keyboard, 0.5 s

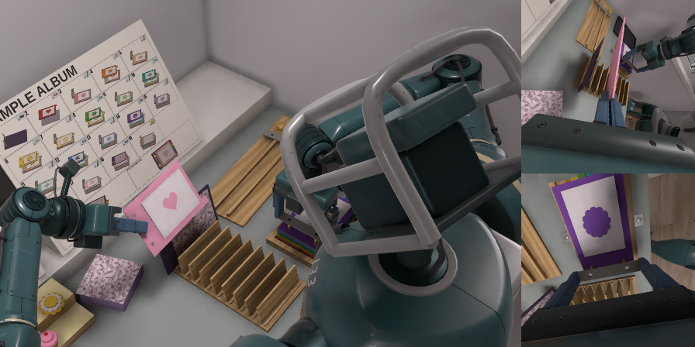R 86 957 825, 0 100 0, 81 1 -59, 104. L -210 853 730, 70 61 38, 71 -54 -45, 2. Base. Camera 1037, 0 70 71, 100 0 0

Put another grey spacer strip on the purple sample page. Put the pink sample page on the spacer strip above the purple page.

R> f14 w1 x8 L> x2
